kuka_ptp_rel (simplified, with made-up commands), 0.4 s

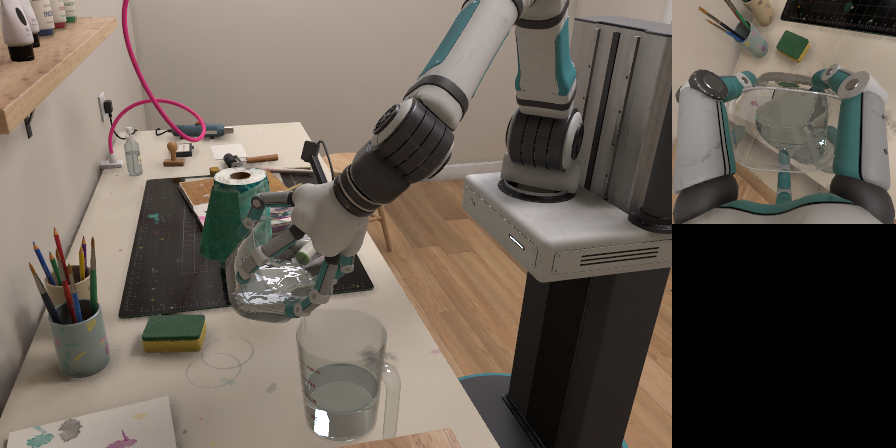R joints -44 25 96 -49 60 -75, 599 286 230, 55 -39 -74, -60 43 -67, 111, tips 0 -61 147, 59 -19 147, 38 53 146, -38 52 147, -58 -19 147. Torso joints 570. Camera 670 959 602, -19 -89 -42, -98 21 0

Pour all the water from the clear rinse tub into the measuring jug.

PTP_REL {A1 -2.16, A2 -0.26, A3 2.95, A4 -7.53, A5 -0.93, A6 4.71}
GRIP(95.9)
